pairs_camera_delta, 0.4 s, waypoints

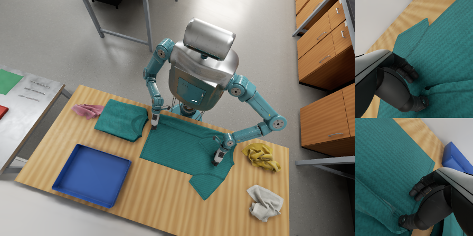R -167 53 1111, -7 36 93, -29 88 -37, 43, tips 15 17 125, 21 76 125, 4 76 126. L 276 301 1050, -7 36 93, 29 -89 37, 43, tips 15 -18 125, 21 -76 125, 4 -76 126. Base. Camera 1887, 7 -36 -93

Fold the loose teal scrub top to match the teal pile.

R: position x=-45 y=+123 z=-83 rotation rx=+0.0 ry=+0.1 rz=+0.1 grip=-1 thumb thumb_x=+0 thumb_y=+1 thumb_z=+0 index index_x=+0 index_y=+0 index_z=+0 middle middle_x=+0 middle_y=+0 middle_z=+0 | L: position x=-42 y=+128 z=-84 grip=+1 thumb thumb_x=+0 thumb_y=+0 thumb_z=+0 index index_x=+0 index_y=+0 index_z=+0 middle middle_x=+0 middle_y=+0 middle_z=+0 | base forward=+0 left=+0 turn_left=+0.0
